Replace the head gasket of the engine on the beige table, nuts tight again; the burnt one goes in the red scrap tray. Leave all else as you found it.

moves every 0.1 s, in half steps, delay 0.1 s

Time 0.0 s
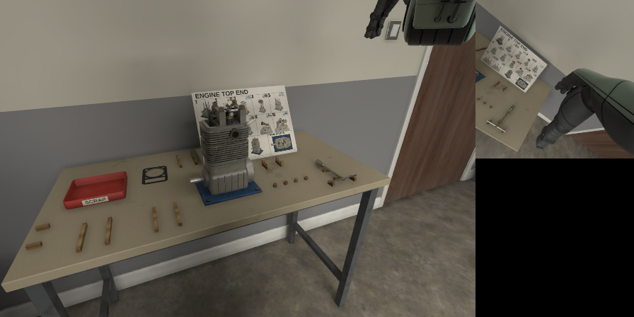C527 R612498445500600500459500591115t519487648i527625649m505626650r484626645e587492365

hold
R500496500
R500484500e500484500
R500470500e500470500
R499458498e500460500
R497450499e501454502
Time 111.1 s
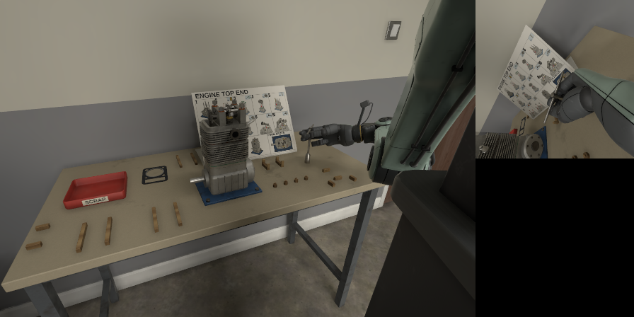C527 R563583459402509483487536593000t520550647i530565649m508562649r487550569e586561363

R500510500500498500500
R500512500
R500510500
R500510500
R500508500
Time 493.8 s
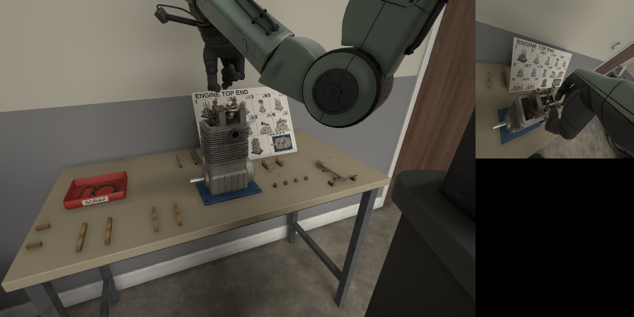C527 R491533414500600500543500590012t522535629i524578630m508553590r487548579e540517336

Rt500499501i500501502
Rt501495506i499508510m499500509
Rt500479518i501525519m498508532
Rt498463519i502539516m498538553
Rt500463512i505535507m500566548
Rt498473501i507519500m502556525
Rt498488498i505507499m503537505
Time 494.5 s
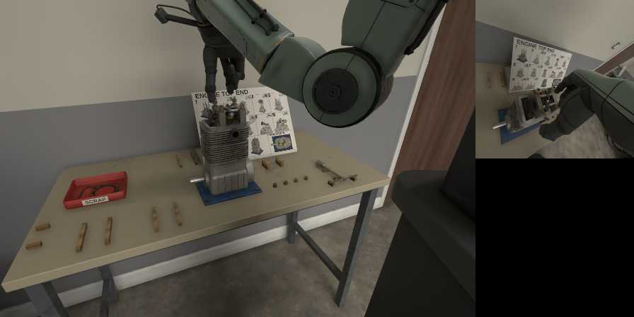C527 R491533414500600500543500590085t521499650i525619650m506587644r487548579e540517336

Rm501515500
Ri501501500
Rt500499500m500503500
hold
hold
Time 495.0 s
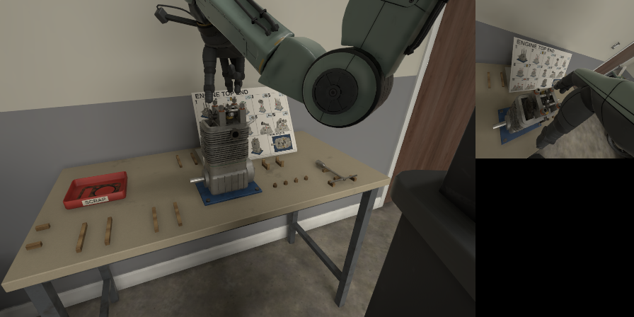C527 R491533414500600500543500590115t519487648i531625649m508625650r487548579e540517336

hold
hold
R513496510495486493500t500505501i500495501m500497500
R528492518489470485500t500508501i500491501m500494500
R540488526487458480500t500511501i500489500m500491500
R549486531488450477500t500510501i500490500m500490500
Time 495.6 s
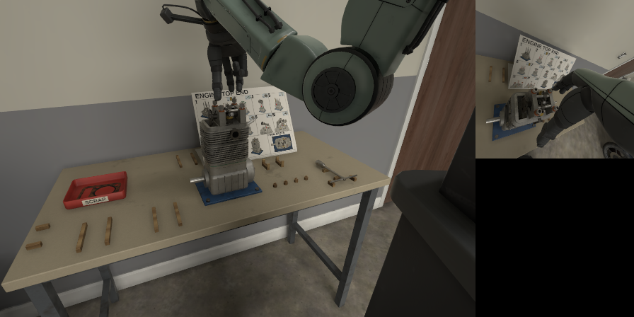C527 R494532416506600496532502595112t520490648i531620650m508623650r487548579e541516338

R554484533490446476500i500491500m500489500
R556482534491446475500t500505499i500490500m500489500
R559480535491446474500t500503498i500489500m500489500
R563486538490446472500t500506499i500489500m500489500
R565496539490446472500t500509500i500489500m500489500
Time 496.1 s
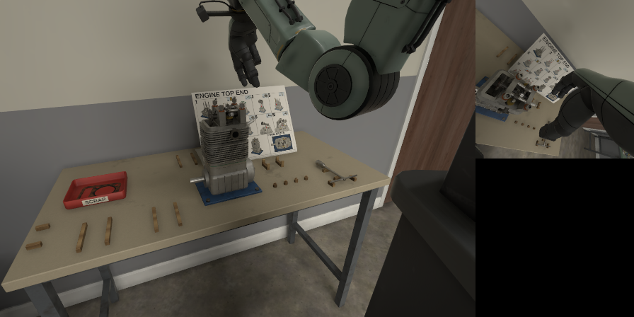C527 R510527425532595495483511598083t520503649i531603650m508606650r487548579e544516342

R566520541484448472500t500510500i500489500m500489500
R569546542477452473500t500511500i500489500m500489500
R570566541472454475500t500511500i500489500m500489500
R570574539468456481500t500511500i500490500m500489500
R571578532468456486500t500510500i500494500m500489500
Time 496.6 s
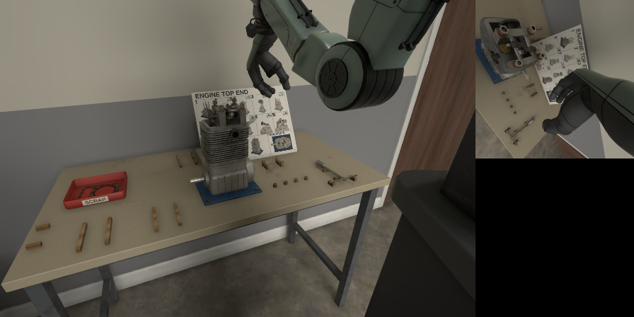C527 R532537438558582499443541571047t520519649i531584650m508587650r487548580e549515349

R575578526467456490500t500510500i500496500m500495500
R577578521470456496500t500511500m500496500
R577578517470456502500t500502499i500497499m500498499
R578576509472456506500t499500500i500499500m500499500
R578578503474456511500t500501500
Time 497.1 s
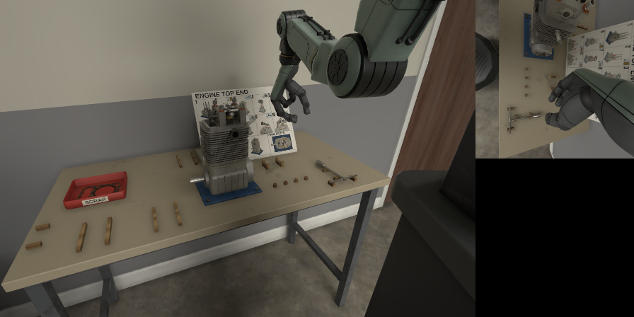C527 R554560445562578500424560525027t520531648i531577650m508578649r487548580e555512358

R579580496477456517500t500502500
R578578490479456522500t500501500
R575578482484456529500t500503500
R573576477488458533500t500504499i500498499m500498499
R562566473494464531500t500502500i500500499m500499500
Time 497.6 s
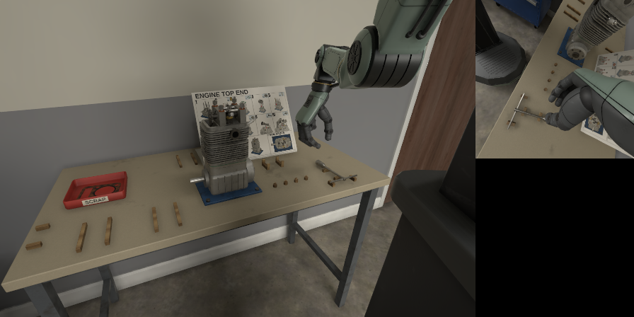C527 R573580443546589506413546483026t520532649i531577650m508578650r487548580e566509364

R547548477499472527500i500501500
R526530484501484517500m500501500
R508510494501494506500
hold
hold
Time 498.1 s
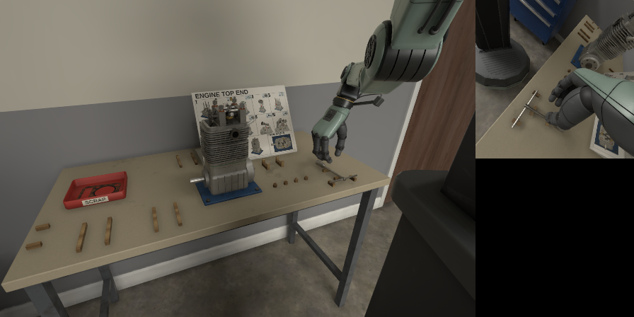C527 R583592438525596511411527462025t520534649i531578650m508578649r487548580e574507367

R500500500
hold
hold
hold
R503514503t500502500i500498500m500499500
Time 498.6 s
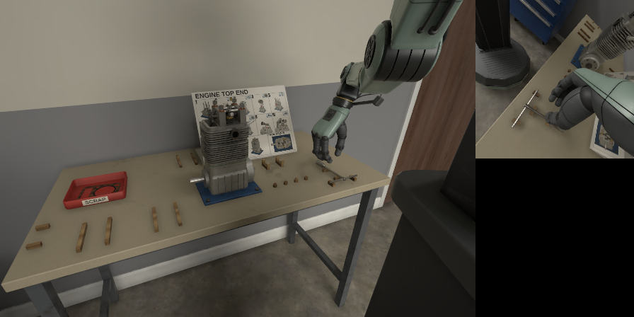C527 R583592438525596511411527462025t520534649i531578650m508578649r487548580e574507367

R508528503t500501500i500499500m500501500
R511540506t500505499i500498499m500498500r500500499
R514550507500498500500t500501500i500499500m500499500r500500501
R513546505m500501500r500500501
R511536504t500503500i500498500m500499500r500500499
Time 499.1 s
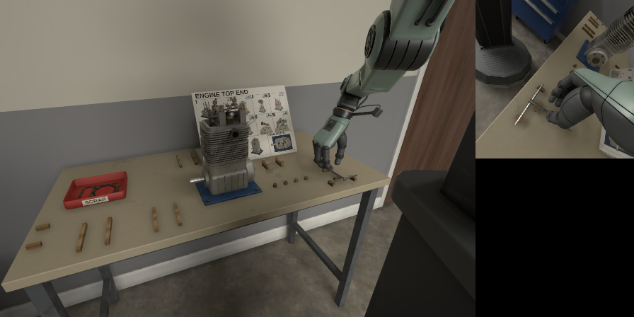C527 R585603439525596511412527462020t520537648i531576650m508577649r487548580e577503373

R506526504t500500501i500499500r500500499
R505520502t500501500m500499500
R504516500t500504499i500497500m500498500r500500499
R504510500t500500499i500499500r500500501
Rt500499500
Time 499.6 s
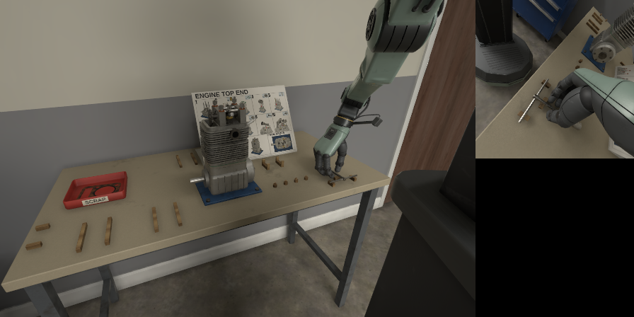C527 R587609440525596511412528462016t520540648i531574650m508575649r487548579e580496383

Ri500501500
R499500498i500502500
hold
Rt500501500i500499500m500499500
Rt500504500i500496500m500496500
Rt500504500
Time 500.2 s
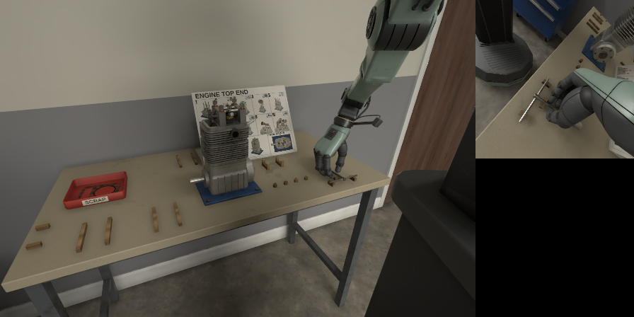C527 R587610440525596511412528462017t520538648i530574650m508574649r487548580e580495383

R500500500t500504500i500496500m500496500
Rt500504500i500496500m500496500
Rt500504500i500496500m500496500
Rt500504500i500495500m500496500
Rt500501500i500499500m500499500
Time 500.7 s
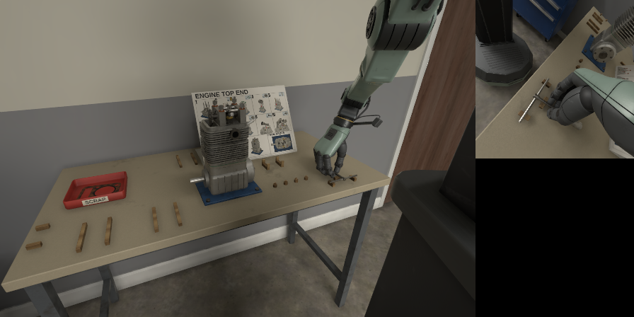C527 R587610440525596511412527462006t520543649i530569650m508568650r487548580e580495383

Rt500506498i500498499m500498499r500500499
Rt501512495i499496497m500495497r500500496
Rt501515494i499494497m499494496
Rt501512496i499495498m499495497r500500496
Rt501509498m500495498r500500497
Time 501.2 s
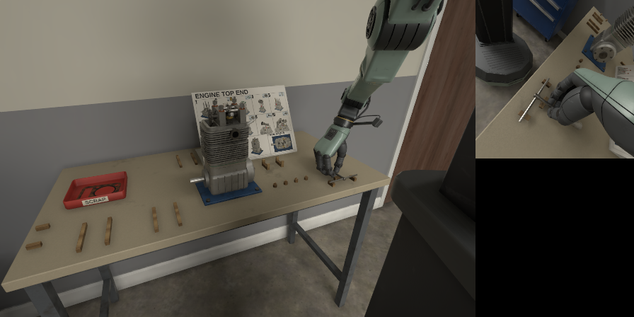C527 R587610440525596511412528462003t520545648i530568649m508567649r487548576e580495383

Rr500500497
Rr500500497
Rm499495498r500501497
hold
Rr500501497
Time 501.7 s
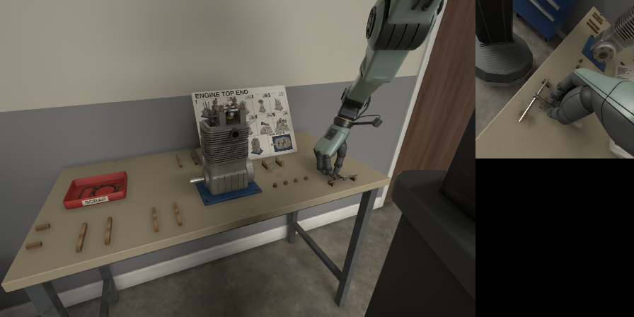C527 R587610440525596511412528462004t520545648i530568649m508568649r487549571e580495383

hold
hold
Rt500505498i500498499m500498499
R500498500t500501500i500499500m501500500r500500501
Rt500499500i500501500m500501500
